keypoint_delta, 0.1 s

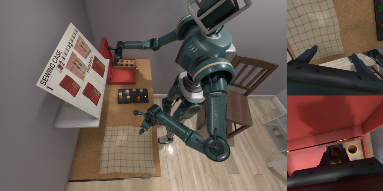R -224 899 1016, -33 94 -1, -4 0 100, 26. L 60 795 335, -16 98 7, 45 0 89, 110. Base. Camera 949, 5 81 58, 100 -7 0

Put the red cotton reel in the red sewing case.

R500506500499500526501500474 L500500500 B500500500
